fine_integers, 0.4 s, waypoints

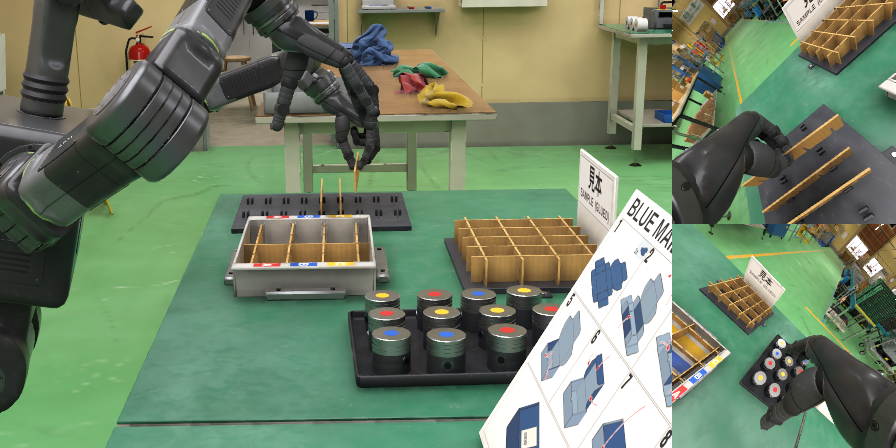R 447 -226 275, 0 0 -100, 100 0 0, 96, tips 15 -12 123, 21 106 124, 4 106 125, -13 107 122, -28 104 102. L 609 360 95, 0 0 -100, -96 29 0, 0, tips 15 -40 124, 21 -53 124, 4 -53 124, -10 -40 65, -21 -39 60. Base. Camera 233 -1532 486, 17 95 -26, 98 -18 -2
44724,-22639,27468,-22211,-22207,46,9600,1496,-1203,12307,2110,10564,12424,396,10632,12533,-1254,10667,12163,-2814,10435,10223,60850,35989,9489,-18730,25163,38,0,1542,-3982,12437,2107,-5316,12433,397,-5254,12364,-958,-4022,6547,-2120,-3902,5978,0,0,0

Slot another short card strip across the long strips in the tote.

44711,-22665,27460,-22209,-22204,35,9600,1492,-1200,12307,2112,10562,12425,393,10631,12533,-1256,10666,12164,-2816,10434,10224,56070,24438,10903,-12373,28649,16,0,1693,-5401,11906,1974,-4452,12095,433,-4805,12116,-963,-4026,6639,-2081,-3871,5924,-4,4,3
